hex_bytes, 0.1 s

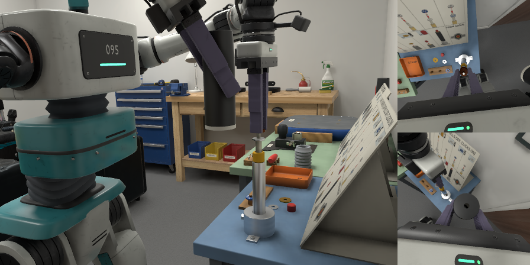R 41 36 522, 49 87 9, 18 0 -98, 49. L 119 129 665, 0 100 0, -45 0 -89, 25. Base. Camera 1167, -1 20 98, 100 4 0

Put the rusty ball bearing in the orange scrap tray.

800800800800800800B148017FF7588017FA7F1FFF800800800
